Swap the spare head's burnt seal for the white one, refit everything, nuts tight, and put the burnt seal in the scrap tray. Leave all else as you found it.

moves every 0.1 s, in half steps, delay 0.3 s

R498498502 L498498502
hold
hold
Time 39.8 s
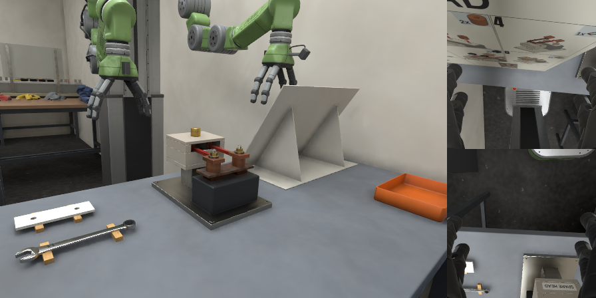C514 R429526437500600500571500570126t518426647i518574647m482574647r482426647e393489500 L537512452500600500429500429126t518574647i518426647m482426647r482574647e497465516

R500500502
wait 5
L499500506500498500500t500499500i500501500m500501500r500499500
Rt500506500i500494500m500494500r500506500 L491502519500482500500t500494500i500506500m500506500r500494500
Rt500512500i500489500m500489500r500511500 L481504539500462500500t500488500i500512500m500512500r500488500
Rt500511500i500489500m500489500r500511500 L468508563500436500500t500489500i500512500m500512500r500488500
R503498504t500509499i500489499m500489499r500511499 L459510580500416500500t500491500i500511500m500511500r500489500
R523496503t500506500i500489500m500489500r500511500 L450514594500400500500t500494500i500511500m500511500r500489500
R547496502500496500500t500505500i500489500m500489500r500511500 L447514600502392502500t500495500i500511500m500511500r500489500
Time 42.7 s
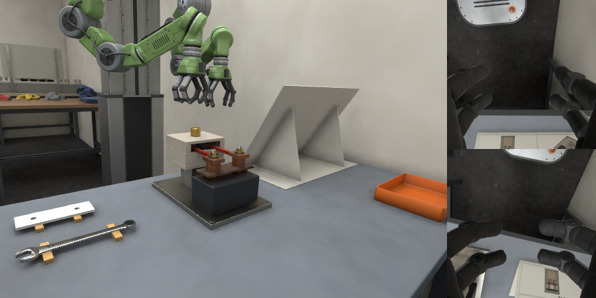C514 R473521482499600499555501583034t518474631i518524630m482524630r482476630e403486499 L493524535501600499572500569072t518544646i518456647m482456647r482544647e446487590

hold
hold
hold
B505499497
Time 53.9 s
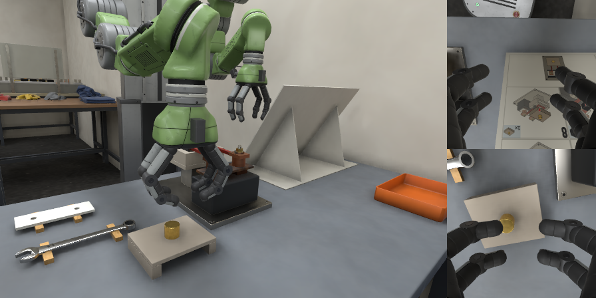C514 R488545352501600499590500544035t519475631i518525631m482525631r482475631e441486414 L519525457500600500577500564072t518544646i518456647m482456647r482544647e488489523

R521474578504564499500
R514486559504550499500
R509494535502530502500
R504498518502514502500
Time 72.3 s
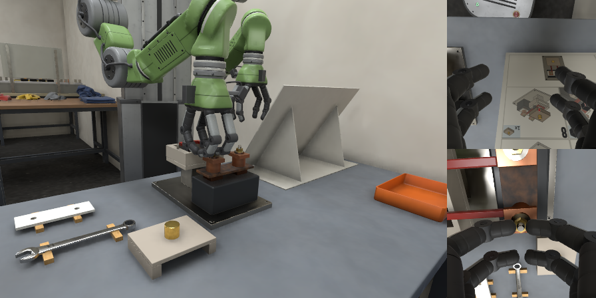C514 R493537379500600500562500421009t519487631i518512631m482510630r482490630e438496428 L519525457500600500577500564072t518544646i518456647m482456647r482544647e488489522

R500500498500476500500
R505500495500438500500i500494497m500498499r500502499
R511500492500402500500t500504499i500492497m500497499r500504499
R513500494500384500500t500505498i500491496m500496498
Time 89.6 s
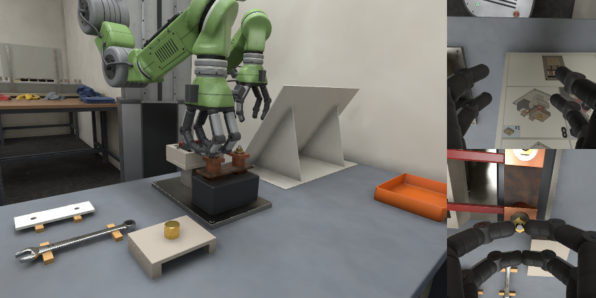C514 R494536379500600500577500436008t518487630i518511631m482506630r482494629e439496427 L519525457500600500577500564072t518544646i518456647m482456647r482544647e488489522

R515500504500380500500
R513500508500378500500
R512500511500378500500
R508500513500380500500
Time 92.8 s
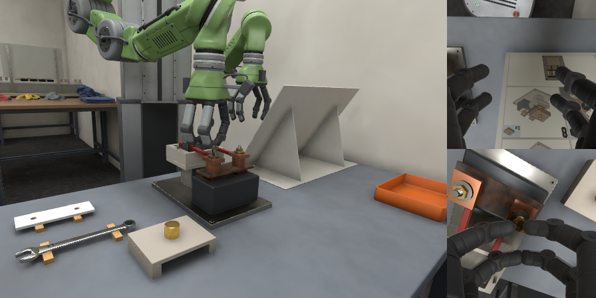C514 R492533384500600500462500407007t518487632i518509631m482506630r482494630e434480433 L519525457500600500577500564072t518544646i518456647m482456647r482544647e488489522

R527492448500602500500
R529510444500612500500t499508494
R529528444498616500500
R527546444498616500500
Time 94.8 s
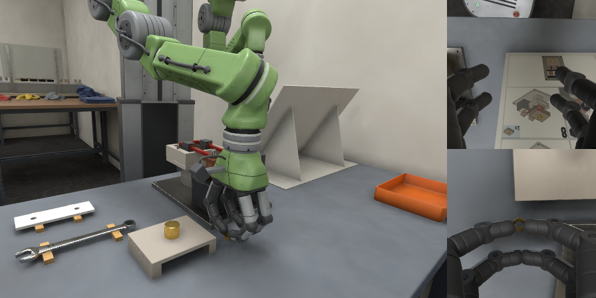C514 R508563354500600500436500577007t518487631i518510632m482505630r482494630e456480407 L519525457500600500577500564072t518544646i518456647m482456647r482544647e488489522

hold
hold
hold
hold
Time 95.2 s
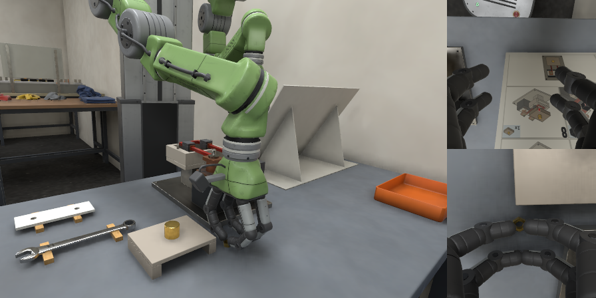C514 R508567354500600500436500577007t518487631i518510632m482505630r482494630e457480406 L519525457500600500577500564072t518544646i518456647m482456647r482544647e488489522

Rt500504498i500494497m500496498r500504498
Rt500501500i500499500m500499500r500501500
Rt500499500i500501500m500501500r500499500
Rt500498500i500502500m500502500r500498500
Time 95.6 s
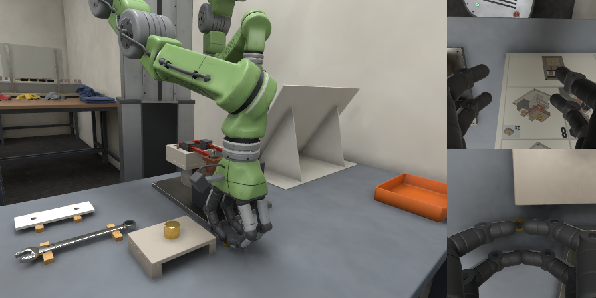C514 R508567354500600500436500577007t518487631i518510632m482506630r482494630e457480406 L519525457500600500577500564072t518544646i518456647m482456647r482544647e488489522

Rt500497499i500503500m500502499r500498499
Rt500496500i500504500m500503500r500497500
Rt500493500i500509500m500511500r500490500
R498498500t501496500i500507499
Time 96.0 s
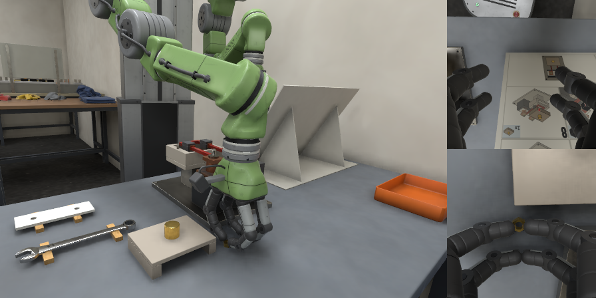C514 R508567354499600500436500577009t518486631i518511632m482507631r482492631e456480406 L519525457500600500577500564072t518544646i518456647m482456647r482544647e488489522

Rt501499500
Ri500501499
hold
Rr500499500
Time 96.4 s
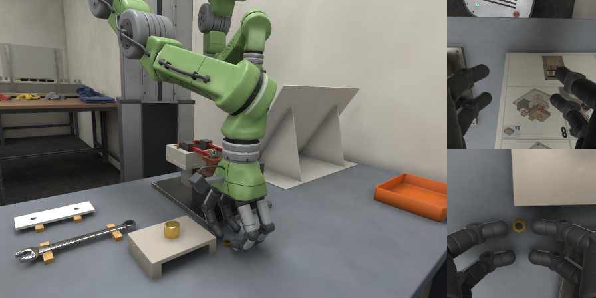C514 R508567354500600500436500577022t518480631i518518631m482516631r482484631e456480406 L519525457500600500577500564072t518544646i518456647m482456647r482544647e488489522

R498486502
R498466502
R499446506500508498500
R498434512500524500500
R499422524500546500500
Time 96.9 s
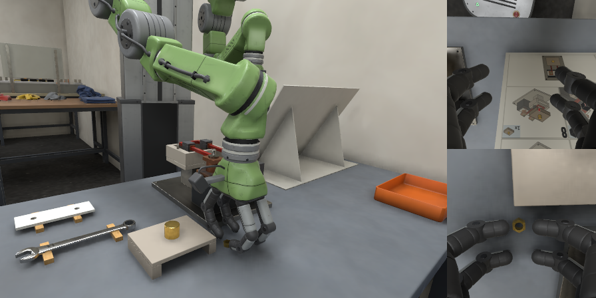C514 R508566354500600500436500577022t519481631i518519631m482518631r482482631e456480407 L519525457500600500577500564072t518544646i518456647m482456647r482544647e488489522

R501406534500568500500
R500404544502588502500
R501416550502600502500
R501436552502606502500
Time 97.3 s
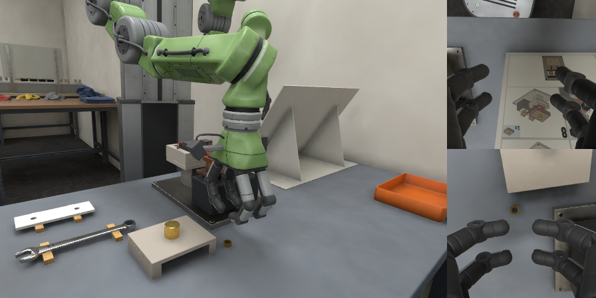C514 R508554357500600499449501586022t519481631i518519631m482518631r482481631e453483411 L519525457500600500577500564072t518544646i518456647m482456647r482544647e488489522

R501454554502608500500
R499466553502608500500
R499470553502608500500
R501474552502608502500
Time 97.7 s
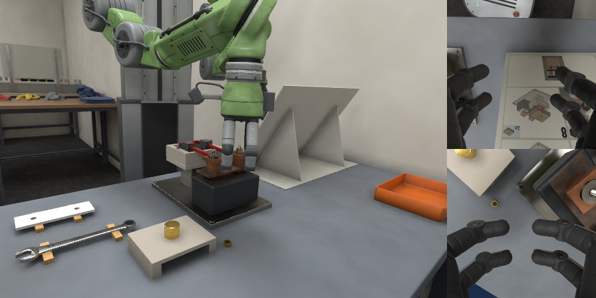C514 R508536366500600499514501599022t519481631i518519631m482518631r482481631e450484417 L519525457500600500577500564072t518544646i518456647m482456647r482544647e488489522

R501480554502610502500
R501492552502608500500
R499504551502604500500
R500508544502590500500
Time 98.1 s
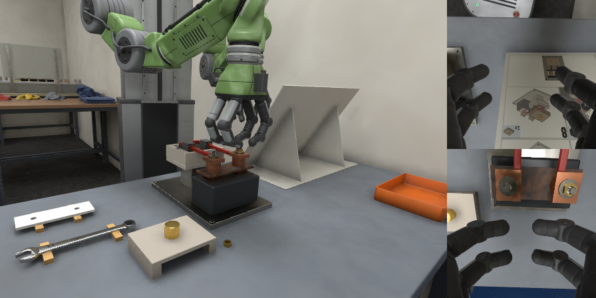C514 R508530377500600499579501562022t519481631i518519631m482518631r482481631e449487423 L519525457500600500577500564072t518544646i518456647m482456647r482544647e488489522

R501508534502570500500
R499506522502544500500
hold
R498500502500504500500
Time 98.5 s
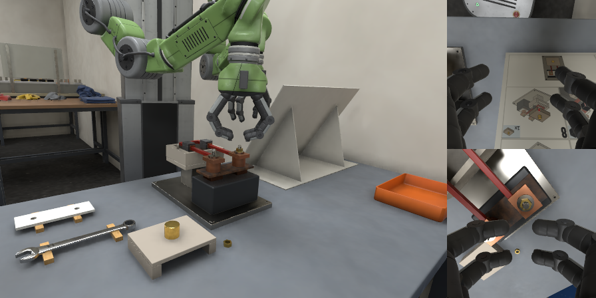C514 R508530387500600499600500493022t519481631i518519631m482518631r482481631e447491427 L519525457500600500577500564072t518544646i518456647m482456647r482544647e488489522

hold
hold
R496514503500510500500t500502500i500499500m500499500r500501500
R494530503500518500500
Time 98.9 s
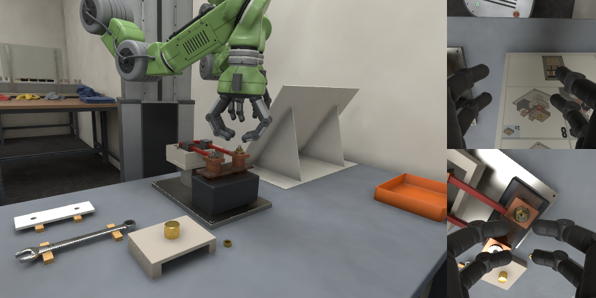C514 R509531389500600500596500474022t519481631i518519631m482518631r482481631e447492428 L519525457500600500577500564072t518544646i518456647m482456647r482544647e488489522

R496534501500516500500
R498526500
R498514502
R498504502
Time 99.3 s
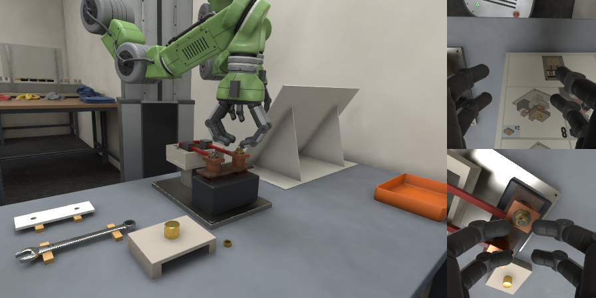C514 R508535389500600500594500466019t519483631i518518631m482518631r482482631e446493429 L519525457500600500577500564072t518544646i518456647m482456647r482544647e488489522

hold
hold
hold
hold
Rt500504500i500495500m500495500r500505500
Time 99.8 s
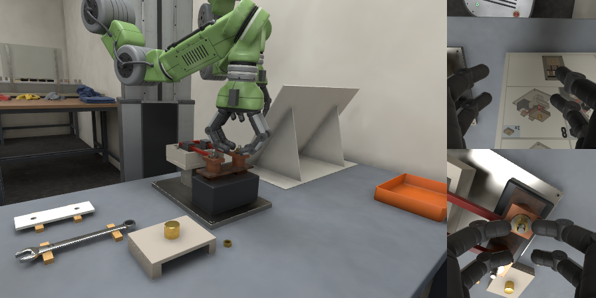C514 R508537389500600500594500465019t519483631i518518631m482518631r482482631e446495429 L519525457500600500577500564072t518544646i518456647m482456647r482544647e488489522

hold
Rt500504500i500495500m500495500r500505500
Rt500504500i500495500m500495500r500505500
hold
Rt500500499i500497499m500498499r500502499
Rt500501497i500494496m500496497r500504497
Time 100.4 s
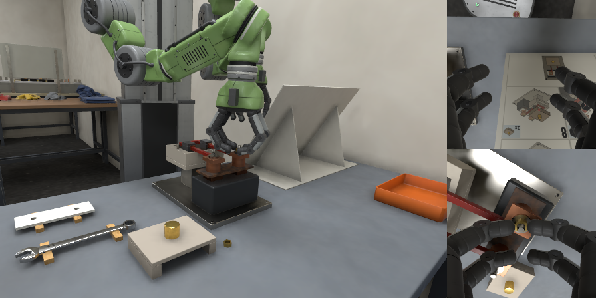C514 R508537389500600500594500465011t519487631i518513631m482513631r482487631e446495429 L519525457500600500577500564072t518544646i518456647m482456647r482544647e488489522

hold
R498500500500496500500t500504498i500493496m500495498r500505498
R498500500500486500500i500494497
R502500500500458500500i500494498m500498500r500502500
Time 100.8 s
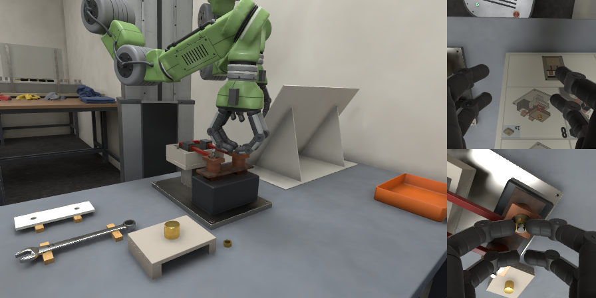C514 R508537389500600500594500465008t519487630i518512631m482510630r482490630e446495429 L519525457500600500577500564072t518544646i518456647m482456647r482544647e488489522

R508500501500420500500i500493497
R512500502500392500500i500492497m500497499r500503499
R515500504500382500500t500504498i500491495m500496498r500504498
R513500508500382500500i500490495
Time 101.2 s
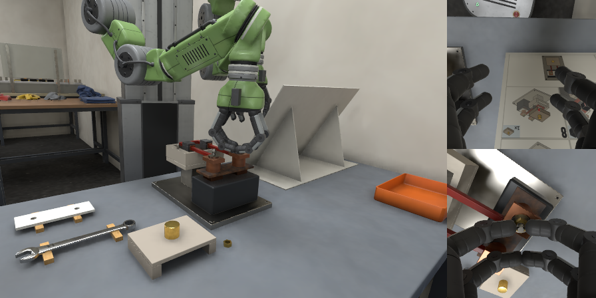C514 R509537389500600500597500477008t519488630i518512631m482507629r482493629e446494429 L519525457500600500577500564072t518544646i518456647m482456647r482544647e488489522

R512500512500382498500t500505497i500489494m500495497r500505497
R510500515500382498500i500488494m500494497
R506500517500380500500r500505497
R502500518500380500500i500489494m500495497
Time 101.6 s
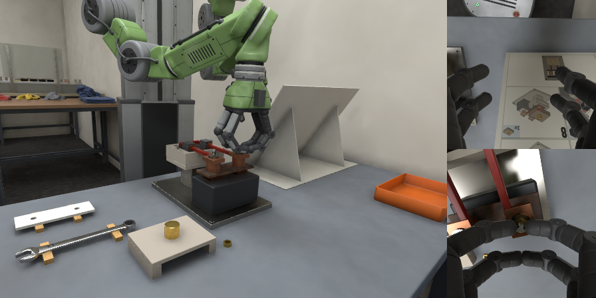C514 R512537390499600500584501554007t519488630i518512631m482506629r482494629e448492428 L519525457500600500577500564072t518544646i518456647m482456647r482544647e488489522

R499500518500382500500t500506498e491488511 Le500502500
R497500519500382498500t500505498i500490494m500496497
R492502517500382498500r500504498
R488502518500382500500m500496498
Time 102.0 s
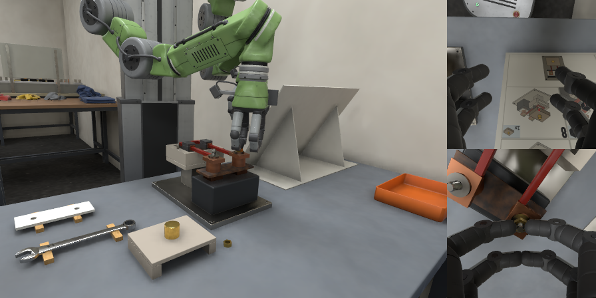C514 R514537393499600500515500599007t519488630i518511631m482506629r482494628e449490430 L519525457500600500577500564072t518544646i518456647m482456647r482544647e488489522

R486502514500382500500i500491495m500497498
R484502512500382500500
R481502509500382500500
R480502505500382502500
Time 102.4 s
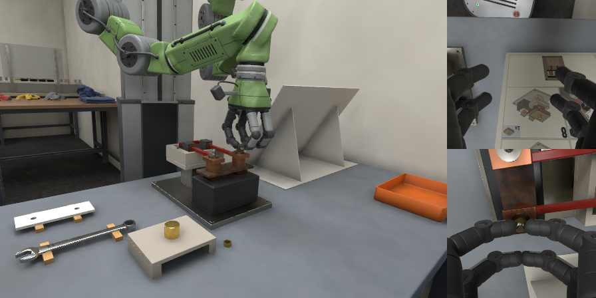C514 R513537396500600499437500577007t519488630i518511631m482506628r482494628e446488432 L519525457500600500577500564072t518544646i518456647m482456647r482544647e488490522

R480502503502382502500
R482502499502382500500
R481502495502382500500
R483502492500382500500i500490494m500496498
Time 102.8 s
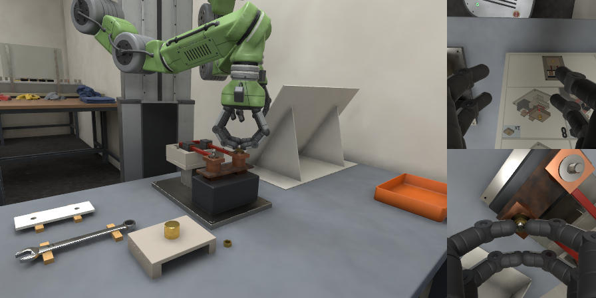C514 R510537398500600499400500504007t519488630i518511631m482506628r482494628e443487434 L519525457500600500577500564072t518544646i518456647m482456647r482544647e488490522

R486502490500382502500
R489502491500406502500
R494502497500452500500
R496502501500486500500
